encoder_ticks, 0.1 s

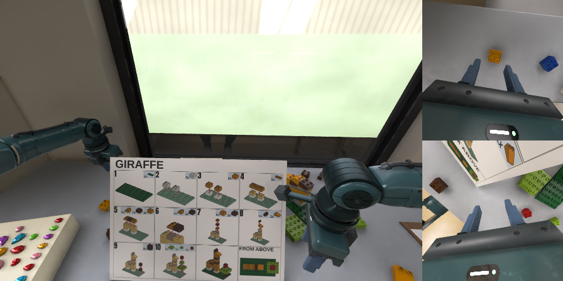R joints 105 58 -111 134 89 -79 5, 323 -202 850, 1 0 -100, 94 -34 1, 51. L joints 88 44 -103 53 97 -66 -1, 623 406 806, 21 -3 -98, -15 -99 -1, 51. Torso joints 302. Base. Camera 118 4 1253, 85 4 -52, 4 -100 0
3241,2703,789,3577,3064,1151,2109,51,3054,2551,881,2646,3155,1293,2040,51,302,0,0,2048

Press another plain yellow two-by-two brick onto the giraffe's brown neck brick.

3241,2704,789,3578,3064,1151,2109,51,3003,2500,897,2560,3165,1322,2016,51,302,0,0,2048
